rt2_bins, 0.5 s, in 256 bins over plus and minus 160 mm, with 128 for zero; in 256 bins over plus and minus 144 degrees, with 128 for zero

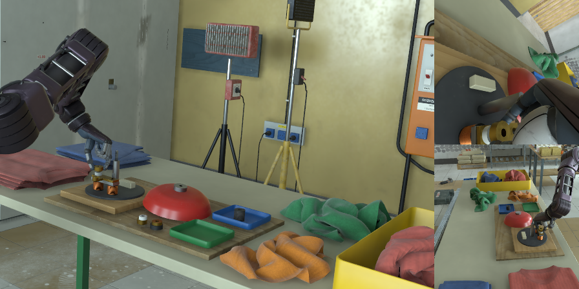R 503 4 104, -18 -19 -97, 70 -71 1, 11, tips 12 23 105, 13 55 105, 6 38 53, -9 36 47, -18 35 43. Base. Camera -644 -1062 505, 84 51 -20, 53 -84 7

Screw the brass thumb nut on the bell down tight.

0 128 129 128 128 128 155 202 126 113 131 126 144 132 128 128 128 128 128 128 128 128 128 128 128 128
